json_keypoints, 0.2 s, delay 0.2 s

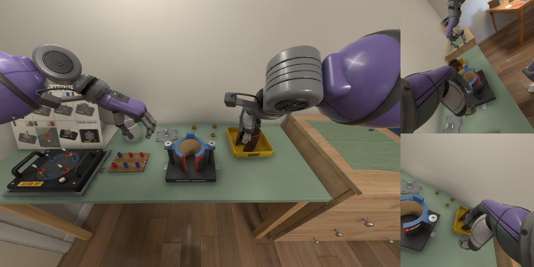R 474 -134 1033, 0 1 -100, 98 -17 0, 36, tips 15 21 124, 23 72 125, 6 72 125, -10 40 66. L 482 188 1024, 0 0 -100, -17 99 0, 36, tips 16 -21 125, 23 -72 125, 7 -72 126, -10 -40 66. Base. Head 0 42. Camera 175 -1 1302, 74 0 -67, 0 -100 0
{"right": {"points": [473.3, -135.1, 1153.4, 446.1, -129.4, 1033.3, 501.4, -139.2, 1033.4], "thumb": [15.1, 21.0, 124.0], "index": [23.5, 71.8, 125.4], "middle": [6.2, 72.4, 125.3], "ring": [-9.8, 40.3, 66.0]}, "left": {"points": [481.1, 187.3, 1144.0, 476.9, 215.3, 1024.1, 486.3, 159.9, 1024.0], "thumb": [15.6, -21.0, 124.6], "index": [23.1, -71.9, 125.1], "middle": [6.6, -72.4, 125.6], "ring": [-10.0, -40.0, 66.0]}, "base": [0.0, 0.0, 0.000], "head": [-0.001, 0.732]}

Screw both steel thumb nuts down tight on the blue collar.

{"right": {"points": [474.1, -134.2, 1153.3, 446.9, -128.7, 1033.2, 502.3, -138.6, 1033.4], "thumb": [14.4, 20.9, 124.0], "index": [23.5, 71.1, 124.8], "middle": [6.1, 72.5, 125.4], "ring": [-10.0, 40.1, 65.2]}, "left": {"points": [473.4, 205.9, 1152.6, 464.4, 232.5, 1032.6, 483.7, 180.0, 1032.5], "thumb": [15.7, -20.9, 123.8], "index": [23.1, -71.7, 125.0], "middle": [6.6, -72.3, 125.7], "ring": [-10.0, -40.0, 66.2]}, "base": [0.1, 0.0, 0.000]}
